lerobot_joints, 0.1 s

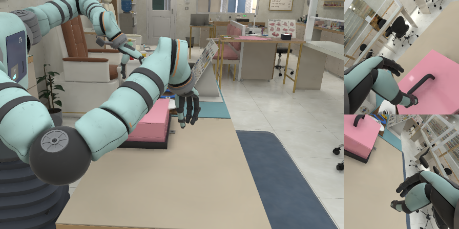R joints 48 52 -21 106 98 -95 28, 519 -198 183, 0 0 -100, 71 71 0, 19, tips 13 24 105, 18 55 105, 3 55 105. L joints 98 80 -86 137 82 -73 95, 424 168 217, 0 0 -100, -97 26 0, 60, tips 12 -3 104, 18 -75 105, 4 -75 105. Torso joints 259. Base. Camera 331 -881 466, 20 91 -35, 98 -21 2
{"right_j1.pos": 47.5, "right_j2.pos": 51.6, "right_j3.pos": -21.4, "right_j4.pos": 105.7, "right_j5.pos": 98.4, "right_j6.pos": -95.4, "right_j7.pos": 28.0, "right_grip.pos": 23, "right_thumb_x.pos": 12.8, "right_thumb_y.pos": 23.5, "right_thumb_z.pos": 104.6, "right_index_x.pos": 18.1, "right_index_y.pos": 55.2, "right_index_z.pos": 105.1, "right_middle_x.pos": 3.4, "right_middle_y.pos": 54.8, "right_middle_z.pos": 105.3, "left_j1.pos": 98.0, "left_j2.pos": 79.9, "left_j3.pos": -86.0, "left_j4.pos": 137.2, "left_j5.pos": 82.4, "left_j6.pos": -73.2, "left_j7.pos": 95.1, "left_grip.pos": 74, "left_thumb_x.pos": 12.5, "left_thumb_y.pos": -3.1, "left_thumb_z.pos": 104.2, "left_index_x.pos": 18.3, "left_index_y.pos": -75.3, "left_index_z.pos": 105.4, "left_middle_x.pos": 3.8, "left_middle_y.pos": -75.2, "left_middle_z.pos": 105.1, "t1.pos": 259.4, "forward.pos": 0.0, "left.pos": 0.0, "turn_left.pos": 0.0}

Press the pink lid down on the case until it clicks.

{"right_j1.pos": 47.6, "right_j2.pos": 51.6, "right_j3.pos": -21.4, "right_j4.pos": 105.6, "right_j5.pos": 98.4, "right_j6.pos": -95.4, "right_j7.pos": 28.0, "right_grip.pos": 24, "right_thumb_x.pos": 12.7, "right_thumb_y.pos": 23.6, "right_thumb_z.pos": 104.5, "right_index_x.pos": 17.7, "right_index_y.pos": 55.8, "right_index_z.pos": 105.5, "right_middle_x.pos": 3.4, "right_middle_y.pos": 54.7, "right_middle_z.pos": 105.3, "left_j1.pos": 98.1, "left_j2.pos": 80.1, "left_j3.pos": -86.0, "left_j4.pos": 137.8, "left_j5.pos": 82.6, "left_j6.pos": -73.6, "left_j7.pos": 95.5, "left_grip.pos": 74, "left_thumb_x.pos": 12.6, "left_thumb_y.pos": -3.4, "left_thumb_z.pos": 104.2, "left_index_x.pos": 17.3, "left_index_y.pos": -75.2, "left_index_z.pos": 105.4, "left_middle_x.pos": 3.9, "left_middle_y.pos": -75.6, "left_middle_z.pos": 105.2, "t1.pos": 259.3, "forward.pos": 0.1, "left.pos": 0.0, "turn_left.pos": 0.0}
